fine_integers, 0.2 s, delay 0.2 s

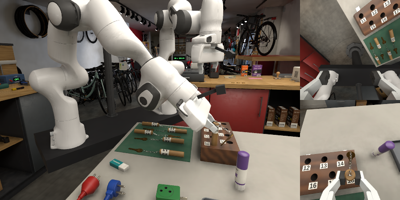R 704 -105 111, 66 33 -67, 45 -89 0, 17. L 533 125 252, 0 0 -100, 0 -100 0, 80. Camera 960 -568 326, -74 62 -26, 64 76 -2
70448,-10478,11134,-26373,-6324,-11763,1705,53265,12503,25219,-31415,1,0,8000

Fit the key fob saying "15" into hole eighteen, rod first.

70439,-10481,9306,-26376,-6327,-11757,0,53263,12503,25219,-31416,0,0,8000
